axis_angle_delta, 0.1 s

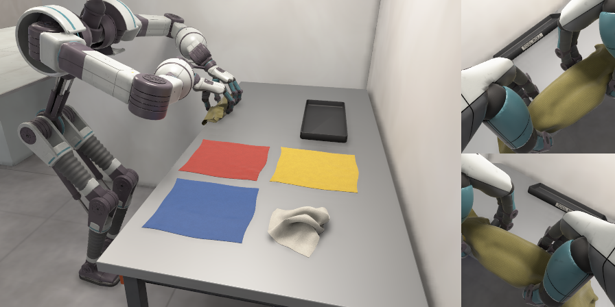R 585 157 877, 15 22 -96, 97 15 18, 56, tips 22 19 154, 30 97 155, 6 94 154. L 587 276 876, 17 -8 -98, -97 19 -18, 57, tips 21 -19 154, 30 -97 155, 6 -96 155. Base. Camera 1013 -1356 1435, -22 87 -44, 97 24 0

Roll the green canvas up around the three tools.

right position: -0.2 0.0 -0.4; rotation: -0.10 -0.98 0.16 3.1; gripper: 5.4; thumb: -0.1 0.2 0.0; index: 0.0 -0.3 0.0; middle: 0.0 0.3 0.1
left position: -0.2 0.0 -0.3; rotation: 0.06 -1.00 0.00 3.0; gripper: 5.7; thumb: 0.0 0.0 0.0; index: 0.0 0.0 0.0; middle: 0.0 0.0 0.0
base: 0.0 0.0 0.0
